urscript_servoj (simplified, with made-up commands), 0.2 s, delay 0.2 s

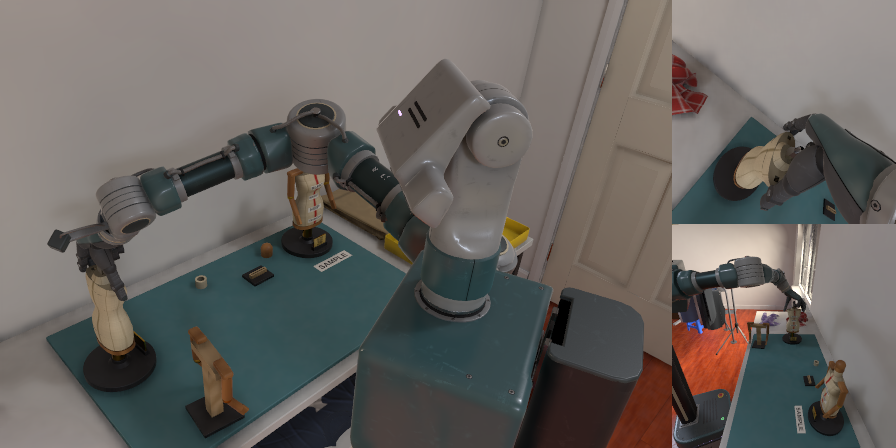R joints 104 26 -111 85 65 -70 83, 671 -80 231, 0 -2 -100, 96 -29 1, 96, tips 15 -12 123, 24 106 124, 6 106 125, -10 41 64, -22 40 57. Torso joints 726. Base. Camera -23 500 891, 34 -77 -54, -90 -43 5
servoj([1.8139, 0.4620, -1.9359, 1.4818, 1.1408, -1.2141, 1.4443])
rq_move(0)
set_thumb([0.015, -0.012, 0.123])
set_index([0.024, 0.106, 0.124])
set_middle([0.006, 0.106, 0.125])
set_ring([-0.010, 0.041, 0.064])
set_little([-0.022, 0.040, 0.057])
set_torso([0.726])
set_base([0.000, 0.000, 0.0000])

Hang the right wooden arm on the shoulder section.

servoj([1.8592, 0.4679, -1.8957, 1.4755, 1.1875, -1.2622, 1.3935])
set_middle([0.006, 0.107, 0.125])
set_ring([-0.010, 0.041, 0.066])
set_little([-0.021, 0.040, 0.059])
set_base([0.000, 0.000, -0.0004])
